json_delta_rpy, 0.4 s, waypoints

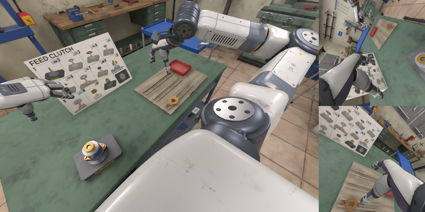R 417 -428 232, 0 0 -100, 98 -19 0, 96, tips 15 -12 123, 23 106 124, 6 106 125, -10 40 66, -21 39 60. L 520 -14 244, 38 -10 -92, 3 100 -9, 96, tips 15 12 123, 21 -106 124, 4 -106 125, -13 -107 122, -28 -104 102. Base. Camera 99 -57 550, 41 -47 -78, -75 -66 0

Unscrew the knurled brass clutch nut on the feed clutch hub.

{"right": {"position": {"x": 0.1, "y": 0.0, "z": -0.2}, "thumb": {"thumb_x": -0.2, "thumb_y": 0.3, "thumb_z": 0.1}, "index": {"index_x": -0.6, "index_y": 0.1, "index_z": -0.1}, "middle": {"middle_x": -0.7, "middle_y": 0.0, "middle_z": 0.0}, "ring": {"ring_x": 0.0, "ring_y": 0.1, "ring_z": -0.2}, "little": {"little_x": 0.2, "little_y": 0.0, "little_z": -0.1}}, "left": {"position": {"x": -90.9, "y": 36.1, "z": -11.3}, "rotation": {"roll": 6.3, "pitch": 22.5, "yaw": -2.5}, "thumb": {"thumb_x": -0.1, "thumb_y": 0.0, "thumb_z": 0.0}}, "base": {"forward": 0.0, "left": 0.1, "turn_left": 0.0}}
